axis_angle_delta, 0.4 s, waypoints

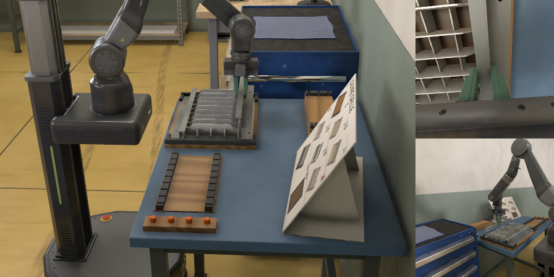R 501 -7 97, -1 -3 -100, 100 0 -1, 17. Base. Camera 584 -1817 853, -10 89 -45, 100 9 -3

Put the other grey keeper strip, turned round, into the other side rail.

position: 0.0 -0.1 -0.6; rotation: -0.65 -0.76 -0.02 2.5; gripper: 0.0
base: 0.0 0.0 0.0
